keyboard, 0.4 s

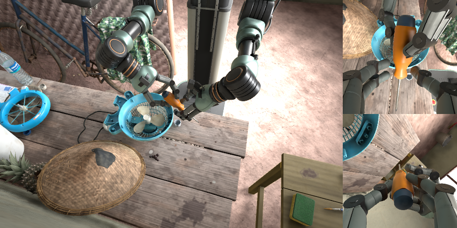R -40 543 398, 68 69 -24, 69 -49 53, 20, tips 0 -18 145, 12 18 146, -12 21 146. L -3 569 384, -68 71 20, 28 0 96, 34, tips 0 27 146, 12 -24 147, -12 -24 147. Camera 1497, -6 85 53, 100 7 0

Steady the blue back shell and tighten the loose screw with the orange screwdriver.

R> a4 r1 w1 q1 x15 L> z4 thumb 0 -1 0 middle 0 -1 0
